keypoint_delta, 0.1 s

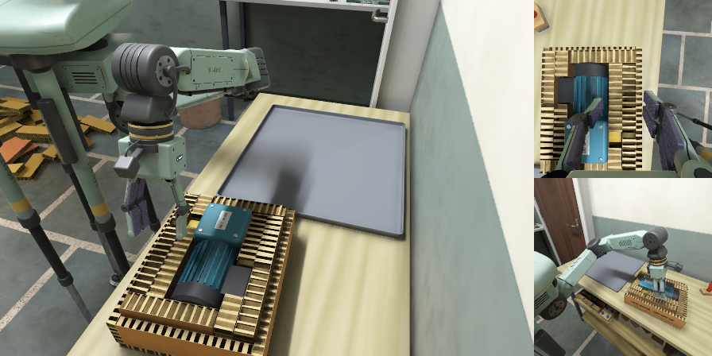R -178 428 404, -4 95 -31, -98 3 21, 63. Base. Camera 1490, 0 63 78, 100 0 0

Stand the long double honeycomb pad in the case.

R483457523515497502515506501
